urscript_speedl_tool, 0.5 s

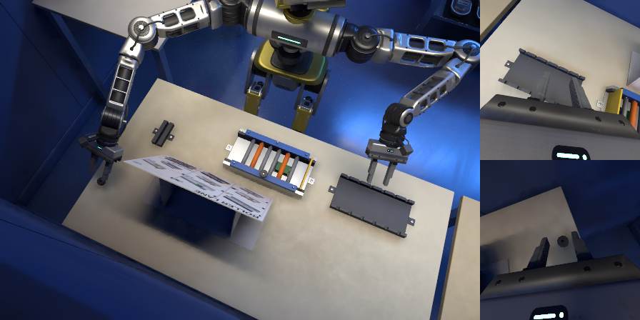R -469 1066 408, -36 69 -62, -86 0 51, 44. L 437 978 355, -13 71 -70, -98 0 19, 39. Base. Camera 1979, 1 92 40, 100 -1 0

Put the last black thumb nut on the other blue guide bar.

speedl(in_tool([-0.032, 0.002, 0.062, -0.02, 0.00, -0.01]), a=5) # right
rq_move(153) # right
speedl(in_tool([0.000, 0.000, 0.000, 0.00, 0.00, 0.00]), a=5) # left
rq_move(164) # left
set_base([0.000, 0.000, 0.000])
